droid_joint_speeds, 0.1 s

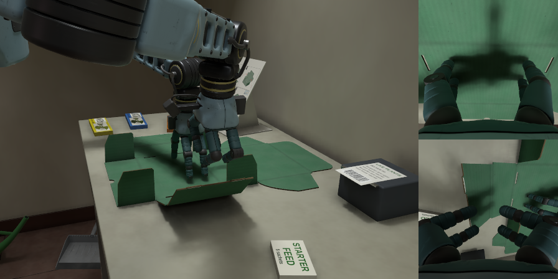R joints 68 62 -84 113 81 -74 -41, 425 -212 124, 0 17 -98, -1 98 17, 30, tips 19 -23 109, 19 23 109, -19 23 109, -19 -23 109. L joints 63 15 -92 79 -115 77 -22, 452 18 26, 0 0 -100, 1 -100 0, 112, tips 19 65 131, 19 -65 131, -19 -65 131, -19 66 131. Torso joints 742. Base. Camera 193 -816 391, 33 88 -33, 94 -35 1

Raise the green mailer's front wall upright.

[0.07, -0.14, 0.04, 0.13, -0.02, -0.12, 0.27, 0.67, 0.000, 0.000, 0.000, 0.000, 0.000, 0.000, 0.000, 0.000, 0.000, 0.000, 0.000, 0.000, 0.01, 0.00, 0.00, 0.01, 0.01, 0.01, 0.00, 0.18, 0.000, -0.038, 0.001, 0.000, 0.037, -0.001, 0.000, 0.035, 0.003, 0.000, -0.038, 0.000, 0.000, 0.000, 0.000, 0.00]
